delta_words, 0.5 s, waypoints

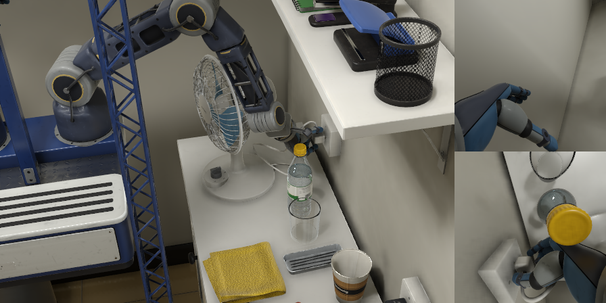R 175 1082 1445, 79 20 58, -21 98 -5, 25, tips 12 13 105, 12 65 105, 6 36 62, -8 34 56. L -669 803 1725, 99 15 -3, -9 40 -91, 81, tips 13 10 103, 18 -89 104, 3 -89 105, -11 -90 102. Camera 1255, -3 61 79, 100 6 0

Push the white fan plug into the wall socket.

R left 26 down 1 near 2 tipaway 5 tipleft 6 close 8t500506500i500495500m500500500r500500499
